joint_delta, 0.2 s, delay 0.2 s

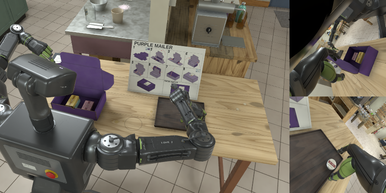R joints 83 68 -91 98 48 -83 93, 505 -465 67, 0 -1 -100, 51 -86 1, 87, tips 15 -4 125, 23 96 127, 6 101 125, -10 40 66, -21 39 60. L joints 80 47 -56 42 133 -113 -112, 518 325 216, 15 -53 -83, 48 78 -41, 55, tips 15 -12 124, 24 -82 125, 7 -82 125, -10 -40 67, -21 -39 59. Torso joints 363. Base. Camera -393 -429 1051, 69 17 -70, 28 -96 5

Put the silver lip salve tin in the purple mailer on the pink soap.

R456490490485473539530494t500505500i501507498m500493500r500500500l500500500 L500500500500500500500499t500500500i500501500m500500501r500500501l500500500 B500500500
